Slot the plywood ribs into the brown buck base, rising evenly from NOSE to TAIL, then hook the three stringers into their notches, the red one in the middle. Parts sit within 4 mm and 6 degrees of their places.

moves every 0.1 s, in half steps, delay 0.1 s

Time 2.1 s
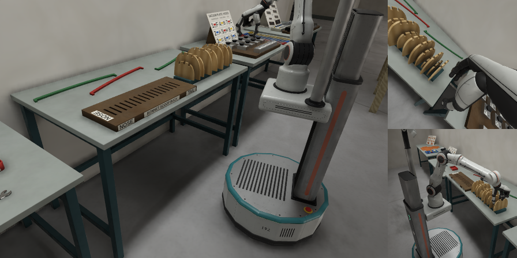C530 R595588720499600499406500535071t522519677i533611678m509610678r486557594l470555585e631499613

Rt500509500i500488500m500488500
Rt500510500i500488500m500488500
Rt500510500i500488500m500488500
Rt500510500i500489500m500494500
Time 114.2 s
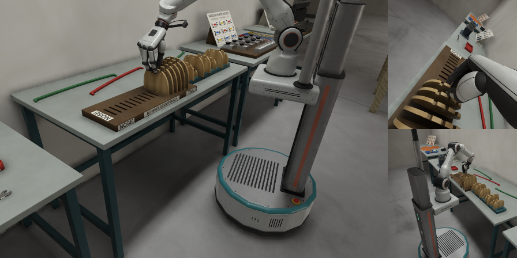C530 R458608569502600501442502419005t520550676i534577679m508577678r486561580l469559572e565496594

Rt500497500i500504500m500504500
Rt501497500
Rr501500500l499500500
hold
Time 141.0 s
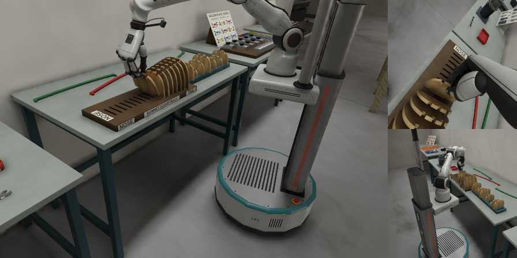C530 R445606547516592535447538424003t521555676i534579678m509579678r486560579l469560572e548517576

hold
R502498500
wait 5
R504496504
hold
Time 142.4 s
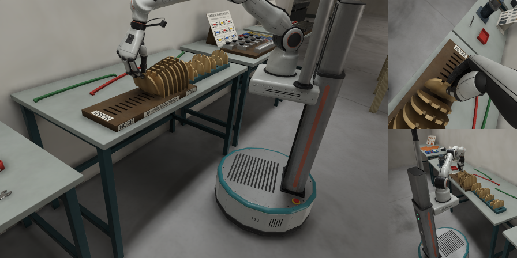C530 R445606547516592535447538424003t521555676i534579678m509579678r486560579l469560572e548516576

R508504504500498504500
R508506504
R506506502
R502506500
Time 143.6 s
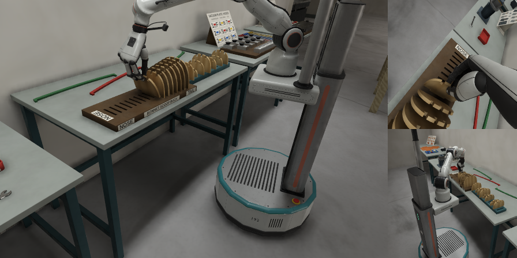C530 R446609548514593535447537424003t521555676i534579678m509579678r486560579l469560572e549515576

hold
hold
hold
R502496502498500502500
R504494502494500504500
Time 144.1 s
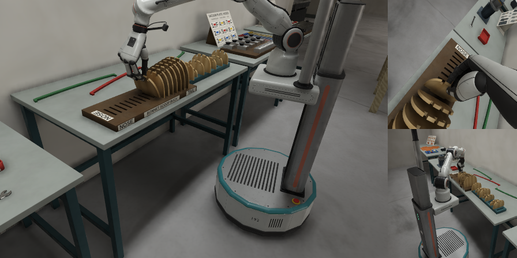C530 R446609548514593535447537424003t521555676i533579678m509578677r485561579l469560572e549515576

R506492504490500509500
R506494508487500511500
R509496510486500509500
R513496509488498509500
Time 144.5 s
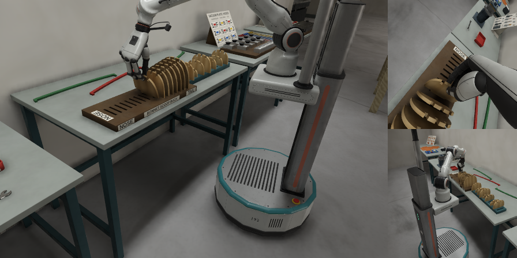C530 R446609548508596528445528421003t521555676i533579678m509578677r485561579l469560572e553509579

R512496507488500507500
R513496509490500507500
R513498509490500507500
R513496509490500505500
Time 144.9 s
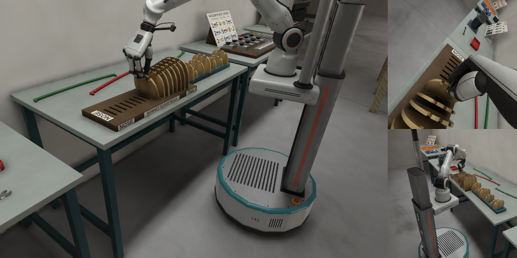C530 R448609550504598521444520419003t521555676i533579678m509579677r485561579l469560572e556505582

R511498513490500503500
R511500513490500503500
R511500511490500503500
R507502512490500501500
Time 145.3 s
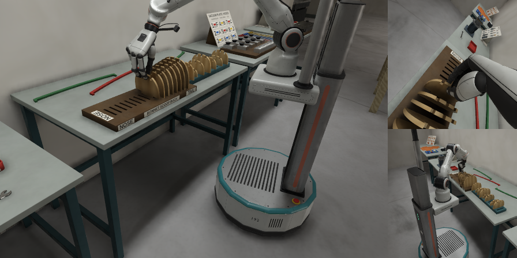C530 R449609552500599514444512418003t521555676i533579678m509579677r485561579l469560572e559502584

R505504514490500499500
R503504514490500499500
R503504514492500500500
R503502512492500500500
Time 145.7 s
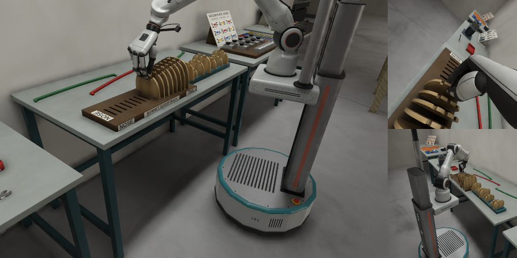C530 R450610554500600507444506417003t521555676i533579678m509579677r485561579l469560572e559502587

R503502512494500500500
R503504512496500500500
R503504510496500500500
R504504506
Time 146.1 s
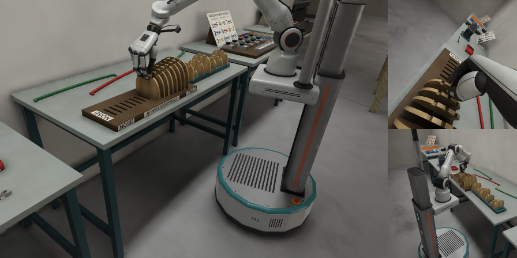C530 R450611556500600503444502417003t521555676i533579678m509579677r485561579l469560572e558502589

hold
hold
R502498500
hold
hold
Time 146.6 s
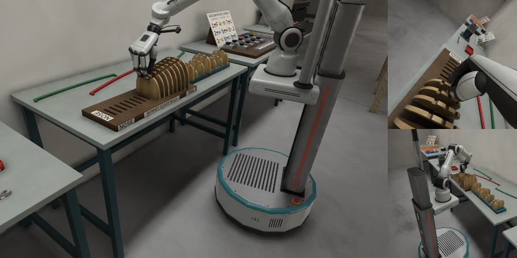C530 R450611557500600502444501417003t520555676i533579678m509579677r485561579l469560572e558502590

hold
Ri499493498m500494498
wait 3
Rt501510497i499495498m499496498
Rt500503499i500498499m500498499r501500500l499500500
Rt500499500i500501500m500501500
Rt500499500i500502500
Rt500499500i500502500m500502500
Rt500498500i500503500m500503500r499500500l501500500
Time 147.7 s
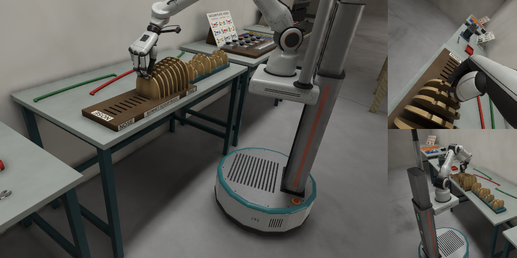C530 R450611556500600502444501417006t520552677i534580678m509580678r486561579l467560572e558502590

hold
hold
hold
hold
R502496502
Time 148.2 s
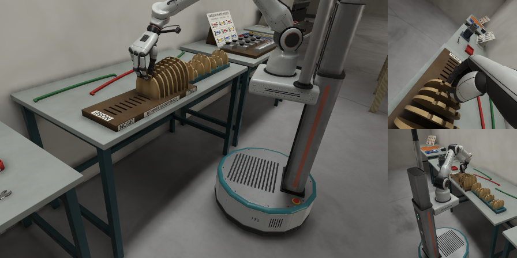C530 R450611556500600502444502417011t520551677i534583678m509583678r486561579l468560572e558502590

R502488500
R502478500t501498500i500502500m500502500r500500501l501500501
R506464504t501496500i500504500m500503500r500497504l501498505
R511452511m500503500r500497509l502497507
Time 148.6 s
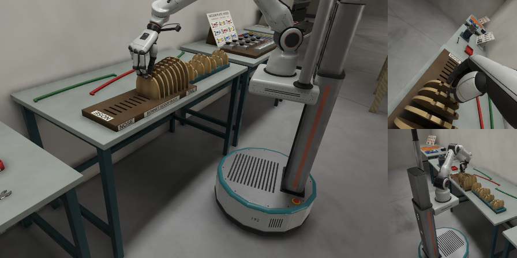C530 R450608556500600502444501417013t520550677i534584678m509584678r486561580l468560573e559502590

R520450529i500502500r500498506l502496506
R531458546m500501500l501498506
R544466566r500500503l501499505
R552472577l500501504
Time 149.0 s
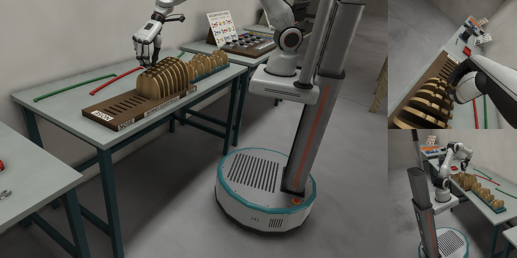C530 R455599564499600502444501417018t521547677i534587678m509586678r486558587l470555581e565496592

R557478585r500500503l501500503
R559480589r500500503
R559482589r500500503
R559482589
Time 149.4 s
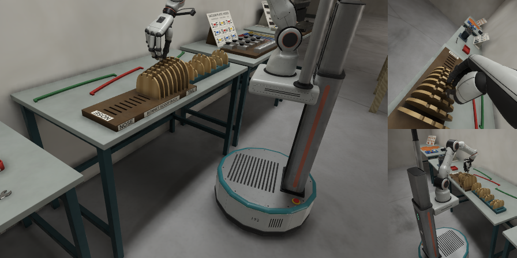C530 R467594583499600501444500417018t521547677i534587678m509586678r486558592l470555585e575489598

R559486589r500500502
R559490591
R559496589500498498500
R559502591
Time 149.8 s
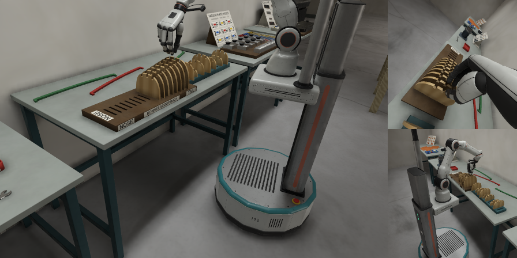C530 R480591605498600501444500417018t521547677i534587678m509586678r486557594l470555585e585485604

R559508591
R559512587
R559512589
R559514591
